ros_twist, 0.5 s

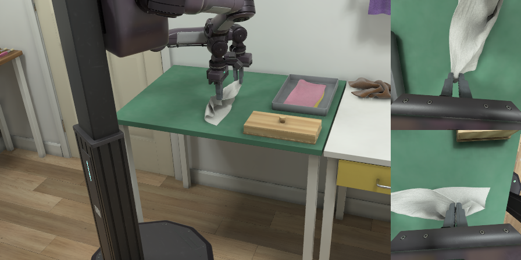R 436 69 78, 0 0 -100, -83 -56 0, 3. L 591 141 79, 0 0 -100, -53 85 0, 11. Base. Camera -539 -1282 862, 46 74 -49, 82 -56 -7

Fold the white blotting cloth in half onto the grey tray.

right_twist: {linear: {x: 0.001, y: -0.003, z: 0.000}, angular: {x: 0.01, y: 0.00, z: 0.00}}
right_gripper: {position: 0.000}
left_twist: {linear: {x: 0.001, y: -0.004, z: 0.000}, angular: {x: 0.01, y: 0.00, z: 0.00}}
left_gripper: {position: 0.005}
cmd_vel: {linear: {x: -0.075, y: 0.075}, angular: {z: -0.001}}
